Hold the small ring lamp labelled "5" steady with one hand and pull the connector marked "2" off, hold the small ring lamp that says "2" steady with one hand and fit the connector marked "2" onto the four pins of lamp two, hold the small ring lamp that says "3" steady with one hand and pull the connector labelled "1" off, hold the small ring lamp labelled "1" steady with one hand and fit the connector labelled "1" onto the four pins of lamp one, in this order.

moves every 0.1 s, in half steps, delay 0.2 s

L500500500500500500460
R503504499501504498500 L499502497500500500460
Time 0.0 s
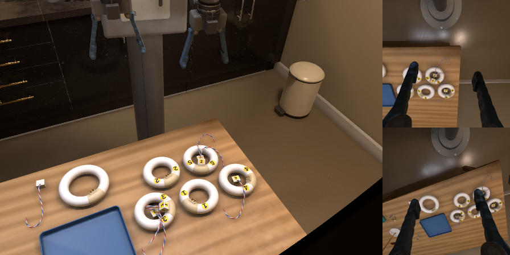C544 R452626445500600500597500526124e370579444 L515643463500600500597500526124e590590498

R505510493502510494500 L501508492498502499460
R511524487506522485500 L501518481498504499500
R521540478508536478500 L501528468496506500460
R535560470513546471500 L500542453496508500460
R549578461516552468500 L501554441494508500460
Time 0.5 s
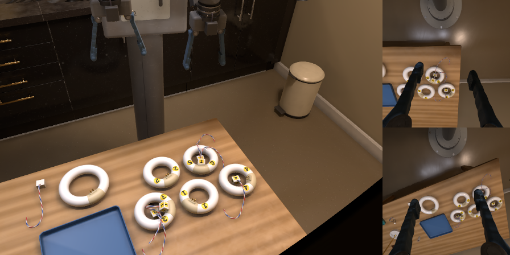C544 R453628445503600501598497521124e369581444 L515644462500600499597500525089e590590498

R561590456521554465500 L502562430494510500465
R571598454524556464500 L502566426494510500500
R577600454526556465500 L501568423492510499500
R581600453528554466500 L501570423492510499500
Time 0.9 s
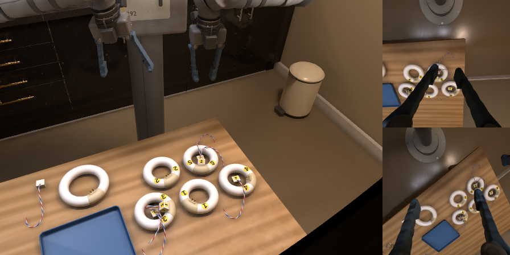C544 R460639439521598506598479492124e366597442 L515652453500600497598501520033e588594495

R585600455531552467500 L501570423492510499500
R589600456535552468500 L503570424492510499500
R594602458537550469500e533630514 L501570423492508499500
R598602460539550470500 L501570422492508499500
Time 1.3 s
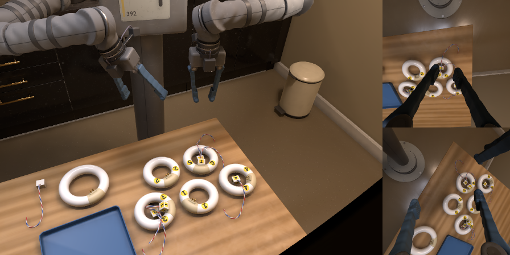C544 R471653432540591511587467463124e367617441 L515662442500600494599501515033e585600491

R605600460542546469500 L501570422492508499500
R608600461545546470500 L501570422492510499500
R608598463547544471500 L502570426492510499500e474548478
R606596467549542471500 L502570430492510499500
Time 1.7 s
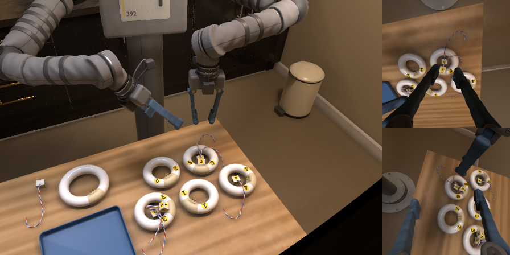C544 R489672425560578517563467430124e373637443 L516675427500600490600501510033e581605486

R597588474549538471500 L501566441492510499500
R584578482550534474500 L500562453492510499500
R564564489544528478500 L499552468492508499500
R543550494534522483500 L501542481
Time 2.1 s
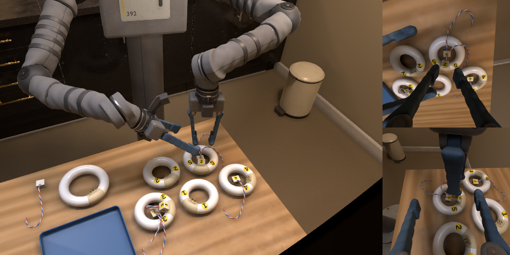C544 R506687419576562522540482410124e386655449 L516686416500599487600500504033e576613482

R524532498521514489500 L499528491496504500500
R511516500
R504506500 L501506498
hold
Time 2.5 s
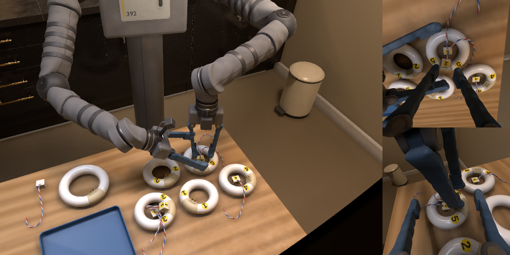C544 R515696418584548523527499404124e394665454 L516694411500599484600500500033e574617481

hold
L500500500
R499502502 L500502500500498500500
R499516504 L497510503
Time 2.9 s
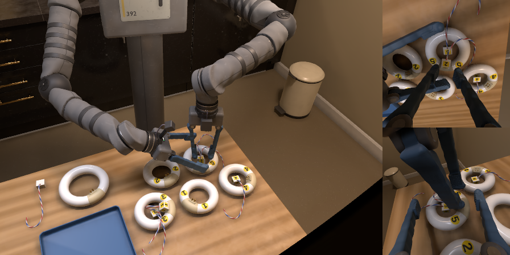C544 R515697418585547523526500403124e394665455 L516695411500599483600500499033e574618481

R498530506498498499500 L496518505500496500500
R499540504 L496526505
R501540503 L497530503
R499532502 L497530501
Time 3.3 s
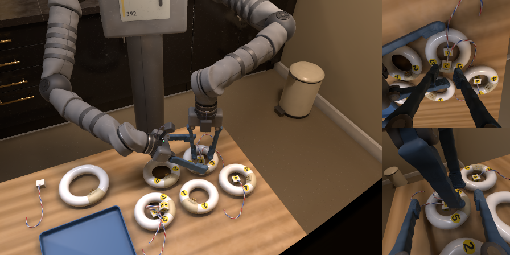C544 R515700418585547523526500404124e394666456 L516697412500599483600500501033e574619481

R499520502500500500483 L498528499
L500524500
R500504500 L500518500
hold
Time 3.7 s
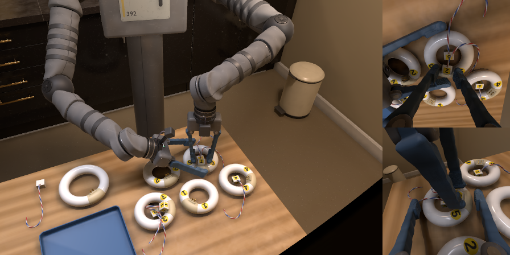C544 R515705418585547523527499404124e395668457 L515701412500599483600500501033e573621481

L500504500
hold
L500500500498500499467
hold
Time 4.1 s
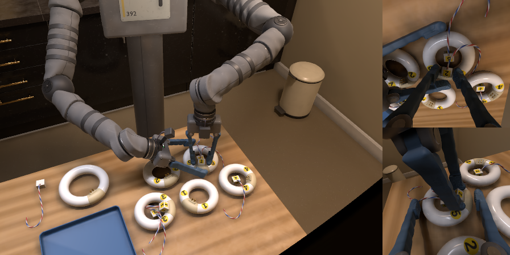C544 R515705418585547523527499404124e396668457 L515703412500599483600500501033e573622481

hold
hold
hold
L500500500
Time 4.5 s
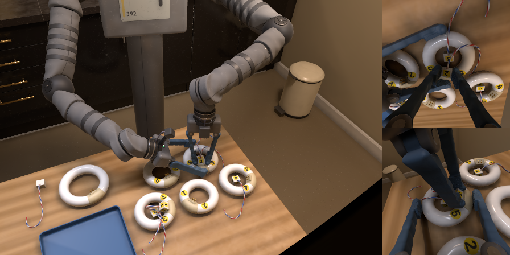C544 R515705418585547523527499404117e396668457 L515703412500598482600500501023e573622481

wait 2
R501504496 L499496504
R500506494 L500492506
L498490510
R499508491 L497486514
L496484516
L496484518
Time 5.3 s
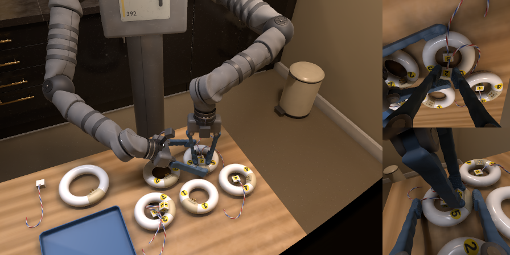C544 R515705419585546524527499404117e396668457 L516703412501598482600500501023e574622482

R498508493 L496486516
L501492509
R499504502
R498502506 L501498503
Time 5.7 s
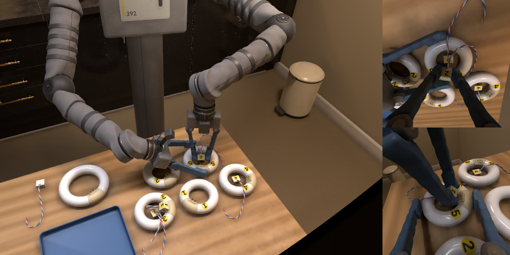C544 R515705418585546523527499404117e396668457 L515701415500598482600500501023e575621482

L499498502
hold
R499500502
hold
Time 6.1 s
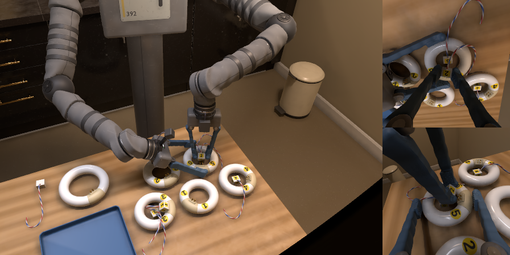C544 R515705418585547523526499404117e396668457 L515700415500598482600500501023e576620483

hold
R500500500500500500510
hold
hold
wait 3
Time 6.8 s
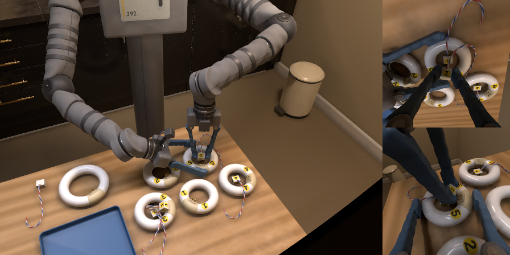C544 R515705418585547523527499404123e396668457 L515700415500598482600500501023e576620483

R500484500 L500484500
R500456500 L500452500
R491434495500498500500 L493428495500494500500
R478430490 L481424489500484500500
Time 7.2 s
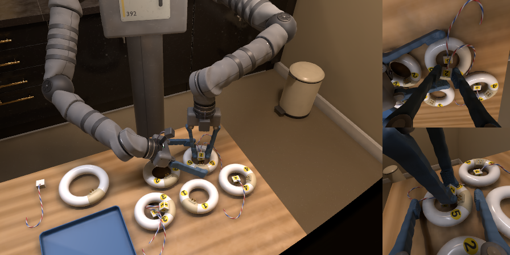C544 R515704418585547523526499404124e395668457 L515699415500598482600500501023e576620483

R455444479502496501500e470476484 L459440478503470499500e458476465
R426460464502494501500 L434460465503456499500
R400478452500492500500 L411480452502444501500
R382492443500490500500 L395500444500438500500
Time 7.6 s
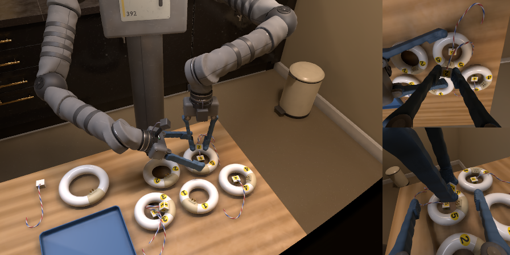C544 R510694416585547524528500404124e391664454 L511687413502598483599500512023e574614480

R383506446501490498500 L394518446500436500500
R396516453501490498500 L404532454498438499500
R421522466 L427540467496446499500
R446524478500494500500 L450544479496458500500
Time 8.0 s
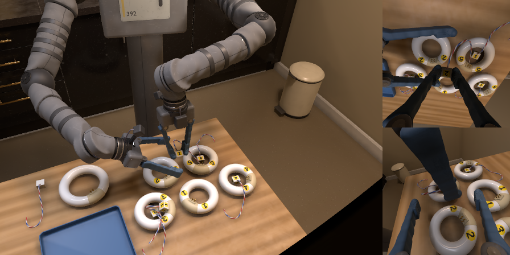C544 R492693407584547529532500405124e383659452 L495687404508599486589500545023e555615469

R469522491 L472538490496474500500
L487524495497486501500
hold
L500502500
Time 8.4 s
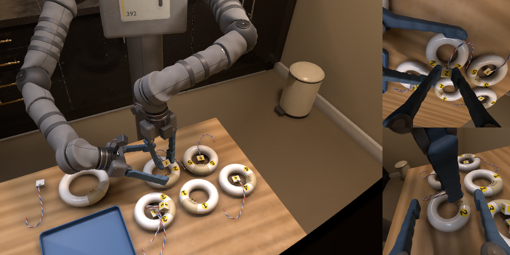C544 R484696404583546531535500406124e381657451 L487693401511598487577500564023e541619465

R500502500
hold
R500504500 L500502500
R500518500 L500510500
